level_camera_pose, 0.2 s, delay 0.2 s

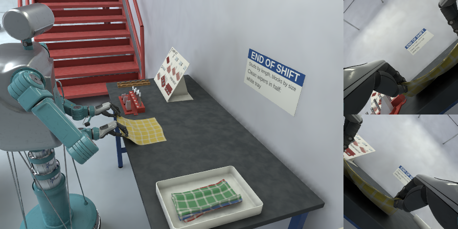R -222 769 1160, 73 63 26, 59 -78 21, 0, tips 15 38 125, 21 49 125, 3 47 125. L -291 770 1357, 73 63 26, -59 78 -21, 0, tips 15 -40 125, 24 -49 125, 4 -46 125. Base. Camera 834, 1 49 87, 100 -2 0
R444692540573563526559422521000t500500500i500500500m500500500 L427692589573563526441578479000t500500500i500500500m500500500 B500500500

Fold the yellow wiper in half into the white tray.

R449682542566572523567430524000t502519493i498488495m501495497 L432682591566572523432570477000t501482493i496512495m501505497
